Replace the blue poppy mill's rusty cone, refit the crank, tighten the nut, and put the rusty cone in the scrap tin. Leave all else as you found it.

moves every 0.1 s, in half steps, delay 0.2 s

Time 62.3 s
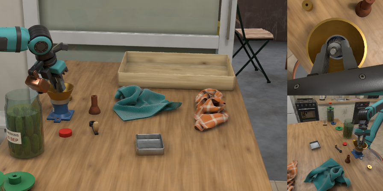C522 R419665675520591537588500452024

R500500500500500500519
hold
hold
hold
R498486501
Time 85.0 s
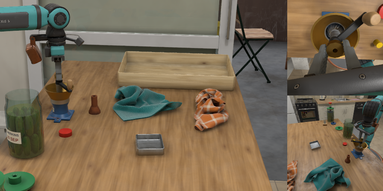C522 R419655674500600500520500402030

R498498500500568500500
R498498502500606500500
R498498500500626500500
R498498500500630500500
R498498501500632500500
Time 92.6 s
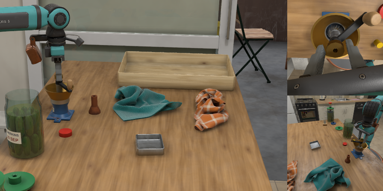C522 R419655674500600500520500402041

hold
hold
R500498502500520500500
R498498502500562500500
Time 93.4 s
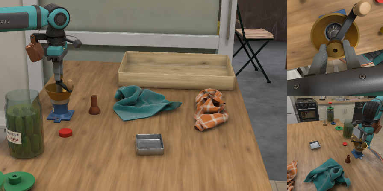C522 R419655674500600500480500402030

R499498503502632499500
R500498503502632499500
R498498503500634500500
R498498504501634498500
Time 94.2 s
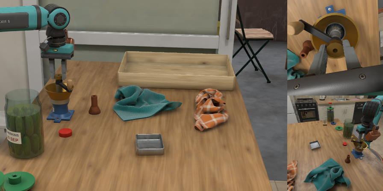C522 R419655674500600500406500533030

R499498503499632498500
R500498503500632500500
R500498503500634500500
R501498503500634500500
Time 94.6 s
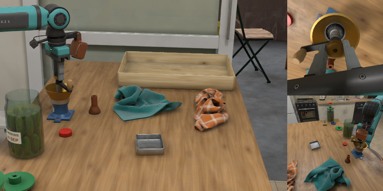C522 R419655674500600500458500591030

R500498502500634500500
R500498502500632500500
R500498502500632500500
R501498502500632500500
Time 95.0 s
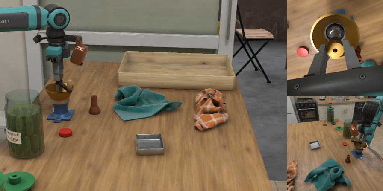C522 R419655674500600500537500593030

R499498503500632500500
R500498503500634500500
R499498502500634500500
R499498502500634500500
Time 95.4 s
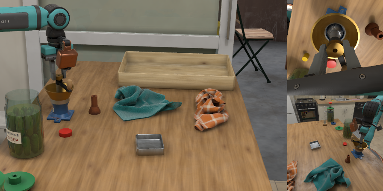C522 R419655674500600500593500538030

R500500502500632500500
R500500502500632500500
R498500502500628500500
R498500501500596500500
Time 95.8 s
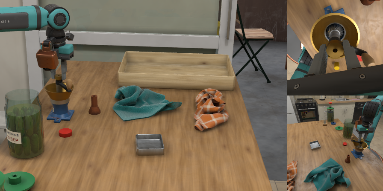C522 R419655674500600500591500459030

R498498501500552500500
hold
R499498501500504500500
hold
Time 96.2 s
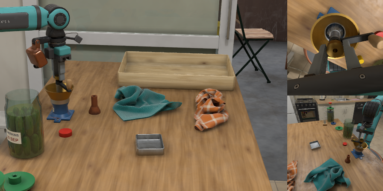C522 R419655674500600500566500425030

hold
R499498502500496500511
R499498502500486500500
R499500501500448500500
R499500501500408500500
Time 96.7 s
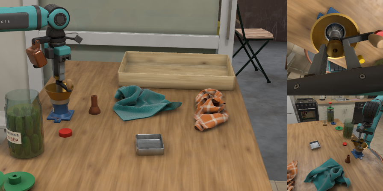C522 R419655674500600500567500426041

R499498501500380500500
R498498501500372500500
R498498501500370500500
R498498500500370500500
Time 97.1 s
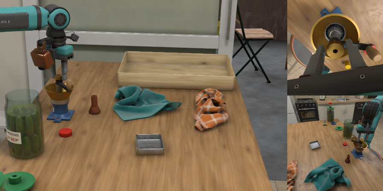C522 R419655674500600500596500471041

R498498500500368500500
R498498500500368498500
R498498499501368498500
R497498501501368498500
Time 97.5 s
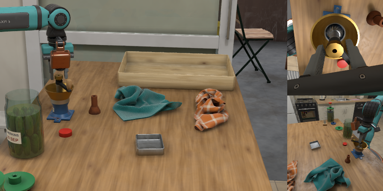C522 R419655674499600500588501548041

R499498501500370500500
R498500501500370500500
R498500501499370498500
R498498500500368498500
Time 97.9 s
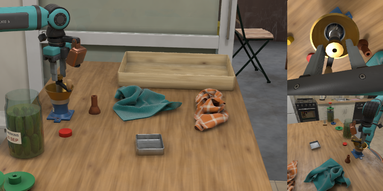C522 R419655674500600500527500596041

R498498500500368500500
R498498500500368500500
R500498500500370500500
R498498499500370500500
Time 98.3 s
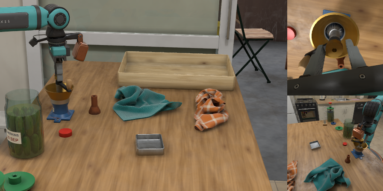C522 R419655674500600500449500586041

R499498501500368500500
R498500501500368500500
R498498501500368500500
R498498500500370500500
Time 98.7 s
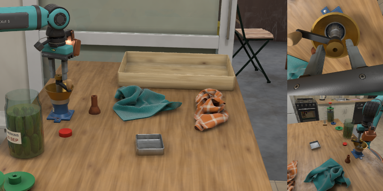C522 R419655674500600500403500524041

R498498500500370500500
R500498500500370500500
R500498500500368500500
R499498502499368502500
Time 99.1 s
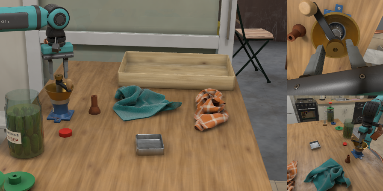C522 R419655674500600500415501447041

R498500501498368501500
R498500501498368501500
R498498501500390500500
R498498500500432498500
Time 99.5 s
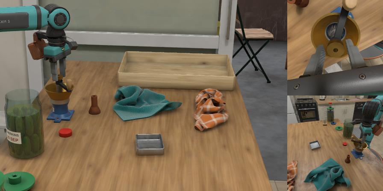C522 R419655674500600500479500402041

R498498500500470498500
hold
hold
hold
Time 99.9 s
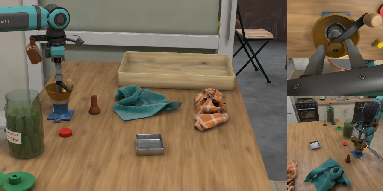C522 R419655674500600500520500402041

R498498502500502500460
hold
hold
hold
hold
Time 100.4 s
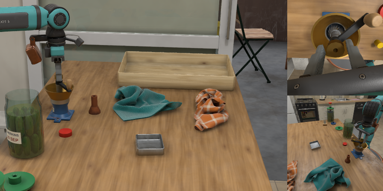C522 R419655674500600500519500402041

hold
hold
hold
R500500502500520500500
R498500502500562500500
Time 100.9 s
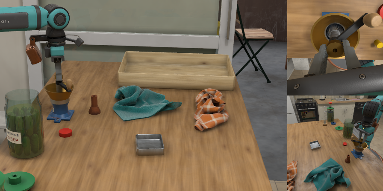C522 R419655674500600500519500402030

R498500502500602500500
R498500502500624500500
R498500502500632500500
R499500502500632500500
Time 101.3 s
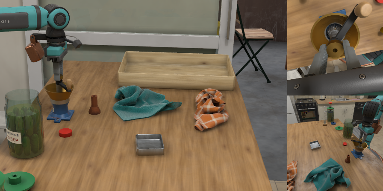C522 R419655674500600500471500404030

R499500503500634500500
R498500501500632500500
R499500502500634500500
R499500502500634500500
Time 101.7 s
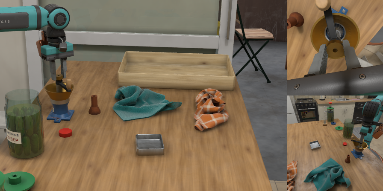C522 R419655674500600499416500446030

R499500502502632501500
R500500502502632500500
R498500502500632500500
R499500503500632500500
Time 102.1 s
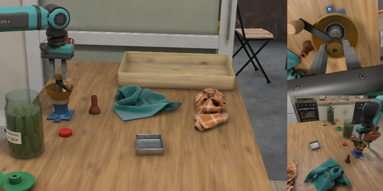C522 R419655674500600500406500533030

R499500503502632499500
R500500503501632499500
R500500503501632498500
R499500502501632498500
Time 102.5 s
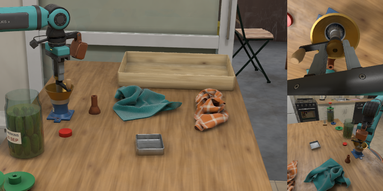C522 R419655674500600500459500591030

R500500502500632498500
R500500502500632500500
R500500502500632500500
R501500502499632498500
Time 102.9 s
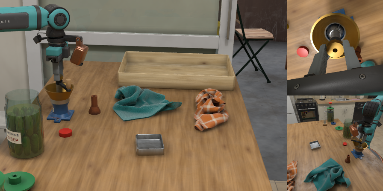C522 R419655674500600500527500596030

R499500503499632498500
R499500501500632500500
R499500502500632500500
R499500502500632500500
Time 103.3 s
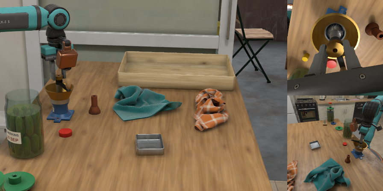C522 R419655674500600500593500538030

R500500502500632500500
R500500502500634500500
R498500502500630500500
R498500501500596500500
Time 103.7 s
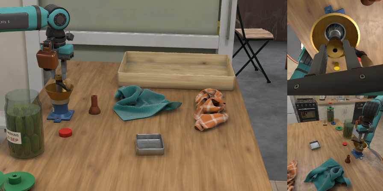C522 R419655674500600500591500459030

R498500501500552500500
hold
R499500501
hold
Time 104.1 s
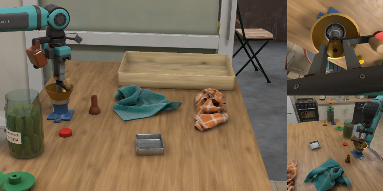C522 R419655674500600500566500425030

R499500502500500500511
R499500502500498500500
R499500502500490500500
R499498501500456500500
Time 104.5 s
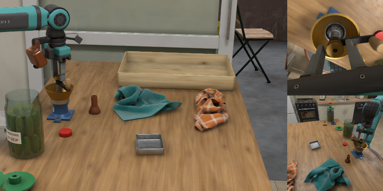C522 R419656674500600500566500425041

R497498500500414500500
R497498500500382500500
R497498500500370500500
R498498501499366498500
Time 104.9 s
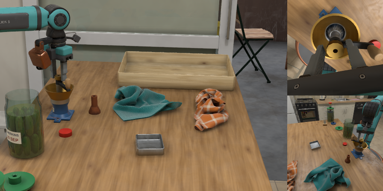C522 R419655674500600500591500459041

R500498500500366498500
R500498500500366498500
R498498500500366500500
R497498501500366500500
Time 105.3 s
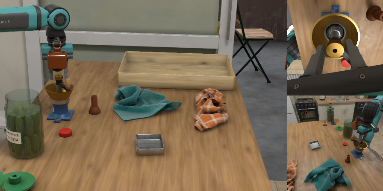C522 R419655674500600500593500538041

R497498501500366500500
R499498501500366500500
R498498501500366500500
R498498501499378498500
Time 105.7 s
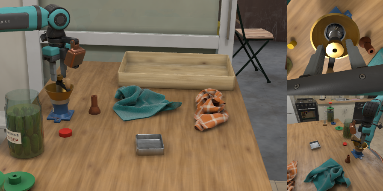C522 R419655674500600500536500593041

R498498500500420498500
R498498500500462500500
hold
hold
